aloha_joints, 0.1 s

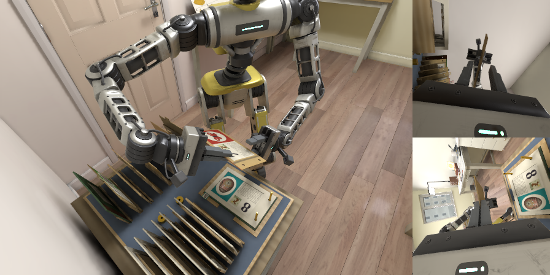R joints 71 67 -78 86 -32 65 -9, 474 -225 220, 8 90 -42, 21 -43 -88, 2. L joints 25 9 -61 80 12 34 -74, 434 -144 171, 39 -79 47, -20 42 88, 36. Torso joints 386. Base. Camera 804 -340 642, -69 14 -71, 28 96 -7
[0.438, 0.156, -1.064, 1.389, 0.215, 0.587, -1.296, 0.33, 1.235, 1.165, -1.355, 1.509, -0.555, 1.140, -0.160, 0.01, 0.386, 0.000, 0.000, 0.000]

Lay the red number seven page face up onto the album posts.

[0.434, 0.156, -1.063, 1.393, 0.214, 0.585, -1.298, 0.00, 1.235, 1.166, -1.355, 1.508, -0.555, 1.140, -0.160, 0.00, 0.386, 0.000, 0.000, 0.000]
